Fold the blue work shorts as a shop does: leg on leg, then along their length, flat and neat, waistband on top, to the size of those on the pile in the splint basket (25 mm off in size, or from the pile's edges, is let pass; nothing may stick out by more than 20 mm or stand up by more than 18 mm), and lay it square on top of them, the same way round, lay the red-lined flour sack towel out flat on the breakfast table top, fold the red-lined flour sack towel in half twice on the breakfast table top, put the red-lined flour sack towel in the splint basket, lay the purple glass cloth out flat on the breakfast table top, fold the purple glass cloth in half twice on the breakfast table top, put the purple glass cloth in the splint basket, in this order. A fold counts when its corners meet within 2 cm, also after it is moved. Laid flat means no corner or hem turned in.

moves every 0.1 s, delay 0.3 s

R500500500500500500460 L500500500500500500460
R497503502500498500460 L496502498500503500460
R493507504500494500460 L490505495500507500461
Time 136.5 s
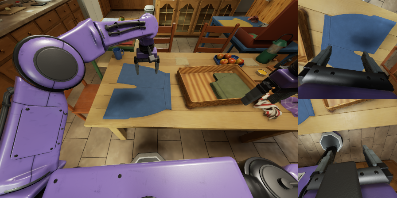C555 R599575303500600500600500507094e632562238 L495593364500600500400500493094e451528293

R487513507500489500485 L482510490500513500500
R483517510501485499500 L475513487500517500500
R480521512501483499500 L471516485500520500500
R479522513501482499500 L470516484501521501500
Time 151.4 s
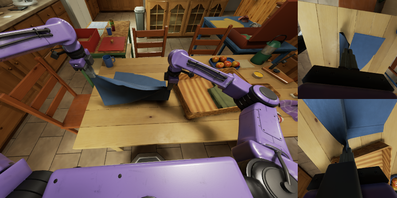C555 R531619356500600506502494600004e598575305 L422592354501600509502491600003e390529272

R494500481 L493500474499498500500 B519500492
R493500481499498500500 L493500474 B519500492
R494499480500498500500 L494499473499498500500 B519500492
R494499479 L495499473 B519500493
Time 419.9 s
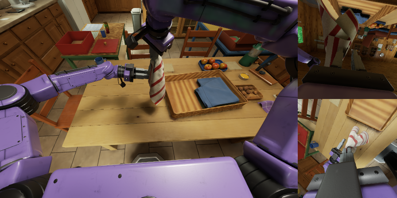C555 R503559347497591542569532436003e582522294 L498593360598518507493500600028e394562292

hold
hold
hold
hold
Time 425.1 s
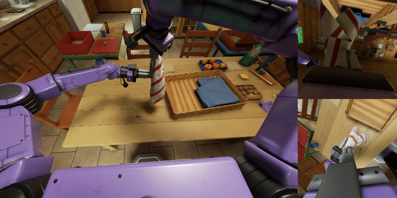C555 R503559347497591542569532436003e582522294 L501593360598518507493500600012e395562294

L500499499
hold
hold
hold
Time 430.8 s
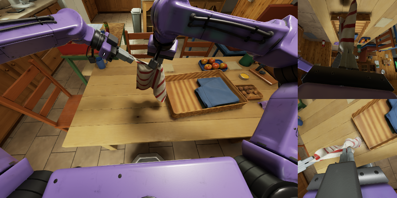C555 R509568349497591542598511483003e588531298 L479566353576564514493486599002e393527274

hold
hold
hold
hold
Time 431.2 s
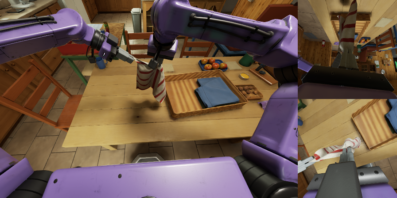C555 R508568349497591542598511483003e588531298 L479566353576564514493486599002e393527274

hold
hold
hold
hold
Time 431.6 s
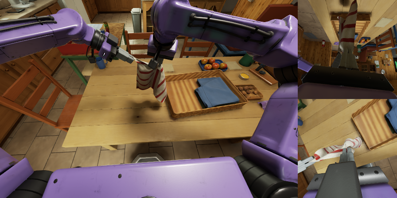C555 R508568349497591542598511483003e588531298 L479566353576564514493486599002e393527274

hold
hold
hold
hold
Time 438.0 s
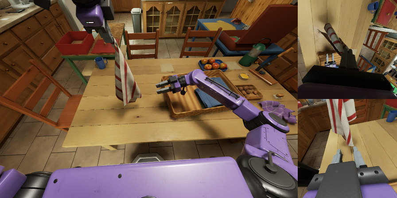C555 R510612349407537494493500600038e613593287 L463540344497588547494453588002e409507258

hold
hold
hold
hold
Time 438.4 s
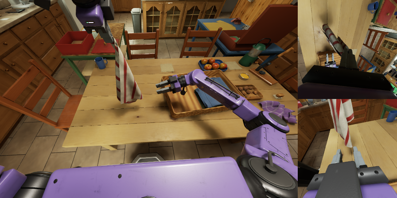C555 R510612349407537494493500600038e613593287 L463540344497588547494453588002e409507258

hold
hold
hold
hold
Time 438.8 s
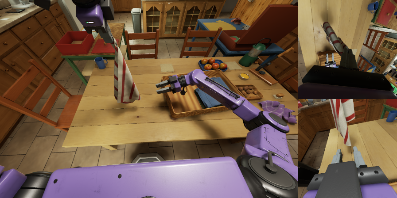C555 R510612349407537494493500600038e613593287 L463540344497588547494453588002e409507258

hold
hold
hold
hold
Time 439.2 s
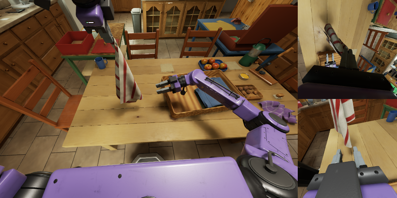C555 R510612349407537494493500600038e613593287 L463540344497588547494453588002e409507258

hold
hold
hold
hold
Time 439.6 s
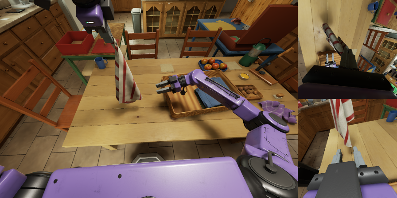C555 R510612349407537494493500600038e613593287 L463540344497588547494453588002e409507258

hold
hold
hold
hold
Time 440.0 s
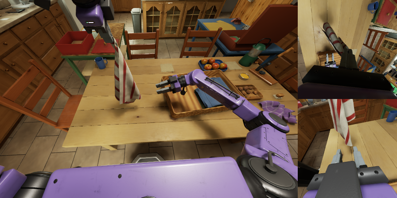C555 R510612349407537494493500600038e613593287 L463540344497588547494453588002e409507258

hold
hold
hold
hold
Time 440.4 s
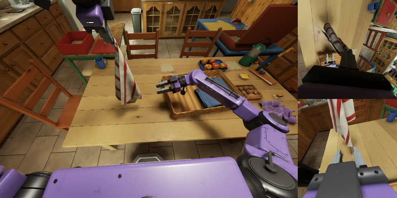C555 R510612349407537494493500600038e613593287 L463540344497588547494453588002e409507258

hold
hold
hold
hold
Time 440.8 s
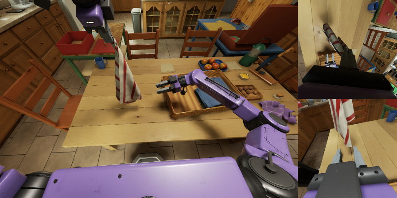C555 R510612349407537494493500600038e613593287 L463540344497588547494453588002e409507258

hold
hold
hold
hold
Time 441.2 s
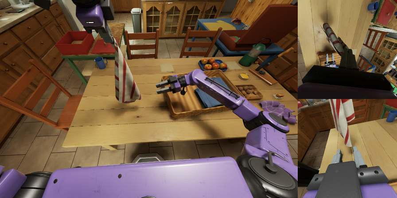C555 R510612349407537494493500600038e613593287 L463540344497588547494453588002e409507258

hold
hold
hold
hold
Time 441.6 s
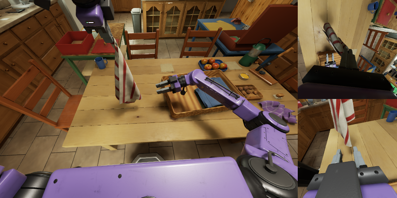C555 R510612349407537494493500600038e613593287 L463540344497588547494453588002e409507258

R500500499500501500500 L500500500500496499500e499502504
R501500498 L501500500500492497500e498504507
R502500497500503500500 L501499501499487494500e498505509
R503499497500504501500 L501499502499484492500e500504509
R503500497500505501500 L501499502499482491500e501503509
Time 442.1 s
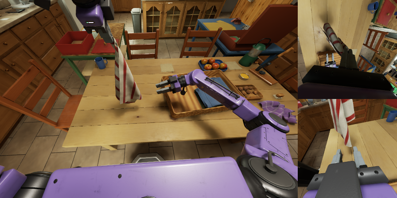C555 R510612349407537494493500600038e613593287 L463540344497588547494453588002e409507258

R503500496500504501500 L502499501499481491500e501503508
R503500497500504500500 L502499501499481491500
R502499496500504501500 L501499501499481491500
R502500497500504501500 L501499501498481491500
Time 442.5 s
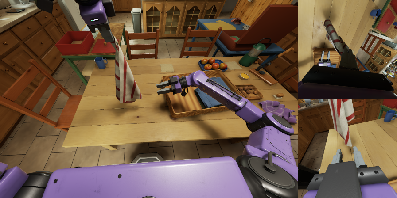C555 R510612348407537498497500600038e615593284 L464539345496589545474456586002e408508261

R502500496500504501500 L501498501498481491500
R502500496500504500500 L502498501498481491500
R501500496500504501500 L502499502499481492500e507497500
R501500496500504501500 L502499502499481492500e504500503
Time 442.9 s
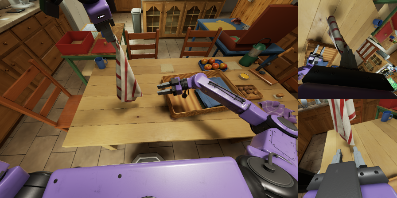C555 R511612347407536502502500600038e617592282 L464539345496590543450461578002e410508262

R501500496500504501500 L502499501499482491500e501502506
R501500497500505500500 L502499501499482491500
R501500496500505500500 L501499501499482491500
R501500496500505501500 L501499501498481492500
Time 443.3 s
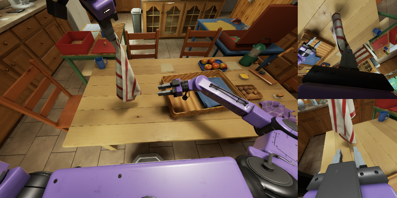C555 R512612345407535507507500600038e619591279 L465539346496591540430469564002e413507262

R501500495500504501500 L502499501498481492500
R501500496500504501500 L502499502498480493500e510497500
R500500496500505501500 L502499502499481493500
R500500497500505501500 L501499501498480493500
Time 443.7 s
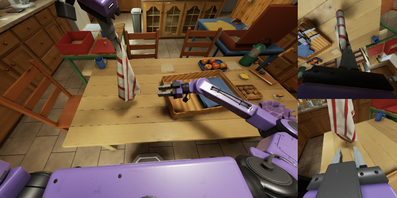C555 R512612344407535513513500599038e621590277 L465538346497593538415478547002e415506262

R500499496501505501500 L501499501498481493500
R500499496501505500500 L501499500498480494500
R500500495500505500500 L502499501499481494500
R499500495500505501500 L502499501499480494500
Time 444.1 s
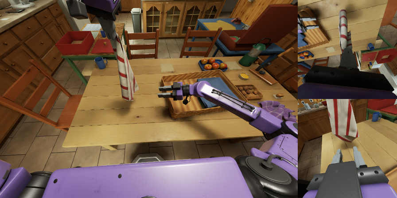C555 R512612343407533517518500598038e623588274 L466538347497593535405486529002e418505262

R499500496500505501500 L502498502498481493500
R499500496500505501500 L501498502498480493500
R499500496500505500500 L501499501498481493500e508499502
R499501495500505500500 L501499501499480493500
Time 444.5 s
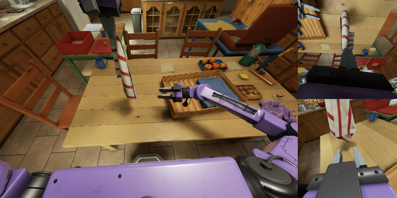C555 R512612341409533524525500597038e624587272 L467538347496595532400495503002e423504261

R499500496501505501500 L502499501498481493500
R498500495501505501500 L502499501498480493500
R499500496500504501500 L502499501498481494500
R499499496500503500500 L501499501499484495500
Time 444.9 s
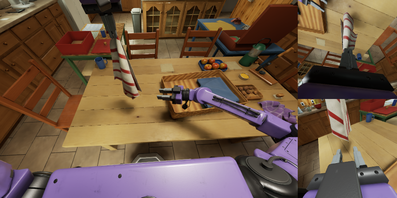C555 R512612340410532529531500595038e626585270 L467538348497596529402503479002e426503262

R499499498500503500500 L501499501499489496500
R499499498
R499500499 L500500500
hold
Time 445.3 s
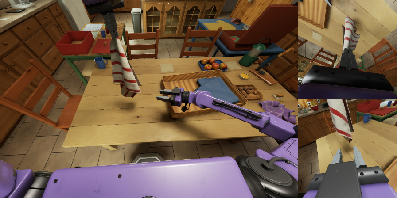C555 R512612338411531534536500593038e626584269 L468537348498596526410510458002e430503262

hold
hold
hold
hold
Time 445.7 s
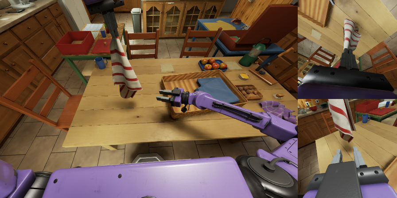C555 R511612338412531536537499593038e627583269 L468537348499597526412511453002e430503262

hold
hold
L500500500500499500500
hold
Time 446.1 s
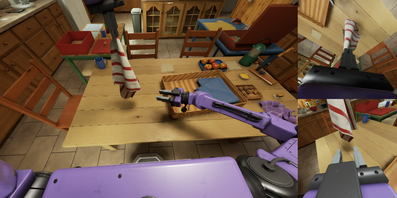C555 R511612338412531536537500593038e627583269 L468537348499597526412511453002e430503262

hold
hold
hold
hold
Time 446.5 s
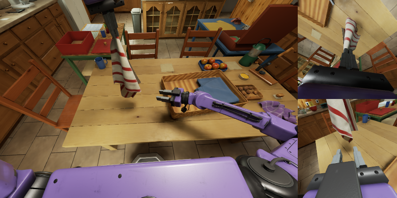C555 R511612338412531536537500593038e627583269 L468537348498597526412511453002e430503262

hold
hold
hold
hold
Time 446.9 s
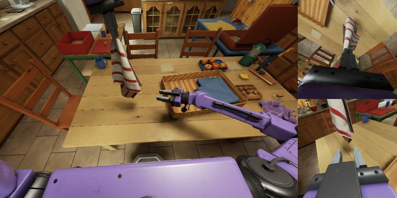C555 R511612338412531536537500593038e627583269 L468537348498597526413511453002e430503262

hold
hold
hold
hold
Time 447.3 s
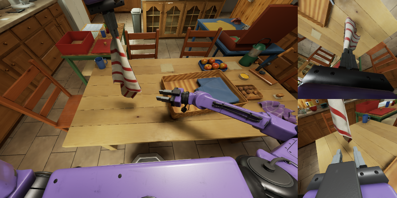C555 R511612338412531536537500593038e627583269 L468537348498597526413511453002e430503262

hold
hold
hold
hold
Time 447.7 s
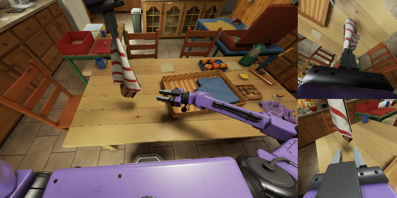C555 R511612338412531536537500593038e627583269 L468537348498597526413511453002e430503262

hold
hold
hold
hold
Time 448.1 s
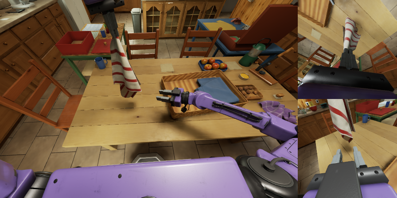C555 R511612338412531536537500593038e627583269 L468537348498597526413511453002e430503262

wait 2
R500500501500499500493
R498498507500497500500
R497496514500494500500e493514510
R494493522500491500500
R492493528500489500500
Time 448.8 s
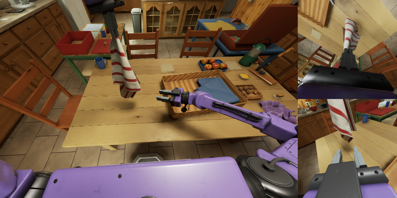C555 R511612338412531536537500593036e627583269 L468537348498597526413511453002e430503262

R489492531500487500500
R487493532500485500500
R485495531500484500500
R483497530500485500500
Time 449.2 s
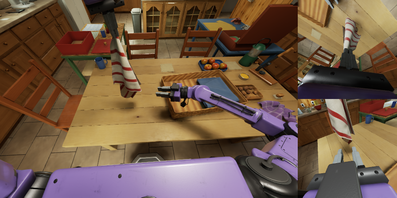C555 R510611343409531529530500595031e623588275 L468537348498597526413511453002e430503262

R479500527500487500500
R476502525500489500500
R472504521500491500500e462509529
R469505518500493500500e462508526
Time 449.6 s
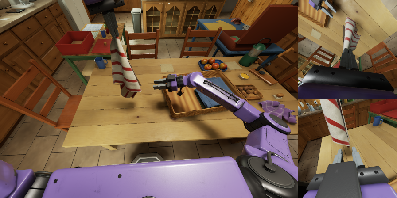C555 R505609356405531510510500599031e612594287 L468537348498597526413511453002e430503262

R466508511500494500500
R465508506500495500500
R465510501
R466510499
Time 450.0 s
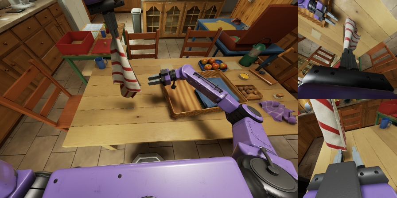C555 R495610363405531497497500600031e599597298 L468537348498597526413511453002e430503262

R472509498
R480507498
R489504499
hold
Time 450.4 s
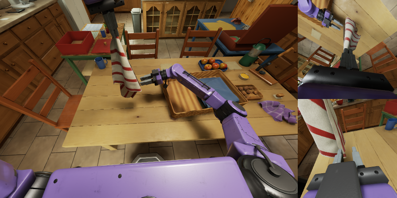C555 R483613365405531493492500600031e588599304 L468537348498597526413511453002e430503262

hold
hold
hold
hold
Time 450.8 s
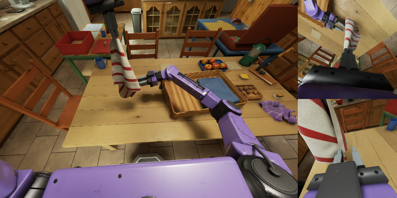C555 R478615364405531493493500600031e585599305 L468537348498597526413511453002e430503262

hold
hold
hold
hold
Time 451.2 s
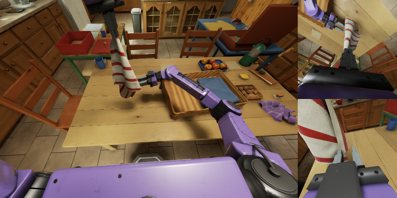C555 R478615364405531493493500600031e585599305 L468537348498597526413511453002e430503262

hold
hold
hold
hold
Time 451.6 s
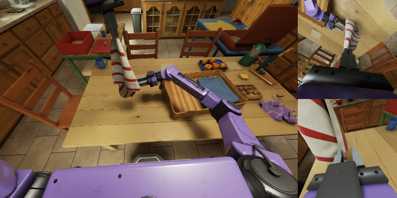C555 R478615364405531493493500600031e585599305 L468537348498597526413511453002e430503262

hold
hold
hold
hold
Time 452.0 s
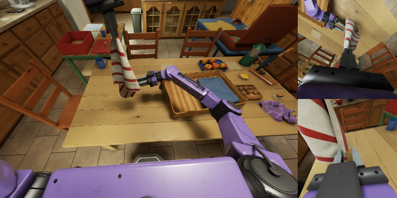C555 R478615364405531493493500600031e585599305 L468537348498597526413511453002e430503262

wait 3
R508497500500500500509
R517494501e510500495
R524492501e514499494
R524492501e514499494
R521493501
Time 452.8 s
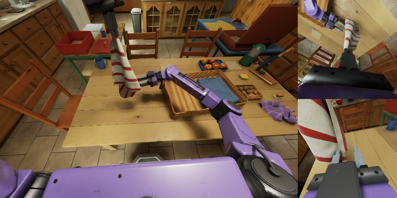C555 R479615364405531493493500600040e586599305 L468537348498597526413511453002e430503262

R516494501
hold
R504498500
hold
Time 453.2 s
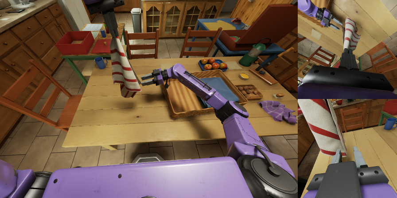C555 R487612365405531493493500600040e590598303 L468537348498597526413511453002e430503262

hold
R500500500
hold
hold
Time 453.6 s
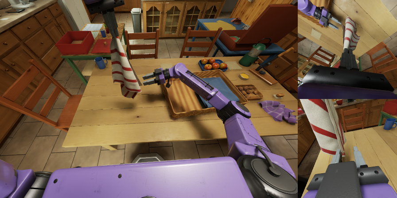C555 R489611365405531493493500600040e592598302 L468537348498597526413511453002e430503262

hold
hold
hold
hold
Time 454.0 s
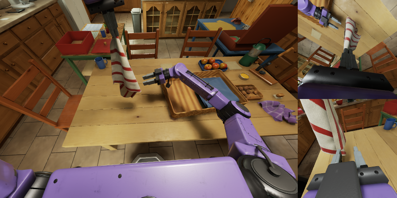C555 R489611365405531493493500600040e592598302 L468537348498597526413511453002e430503262

hold
hold
hold
hold
